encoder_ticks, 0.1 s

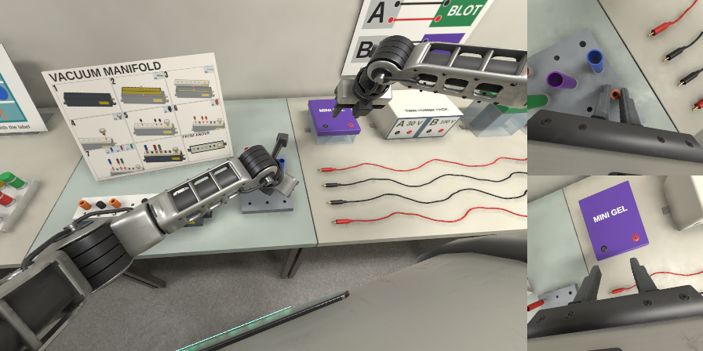R joints 73 71 -85 105 -122 66 61, 498 -388 165, 43 -16 -89, -35 -94 0, 50. L joints 46 -4 -78 76 -145 63 19, 413 -178 37, 27 -42 -87, -84 -53 0, 15. Torso joints 474. Base. Head -18 54. Camera 109 -23 538, 56 -18 -81, -31 -95 0
2882,2855,1086,3237,663,2804,2741,50,2573,2004,1161,2911,395,2764,2261,15,474,0,0,2048,1843,2663

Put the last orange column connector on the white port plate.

2882,2855,1086,3237,662,2804,2742,50,2583,2007,1167,2931,401,2784,2267,0,474,0,0,2048,1844,2663
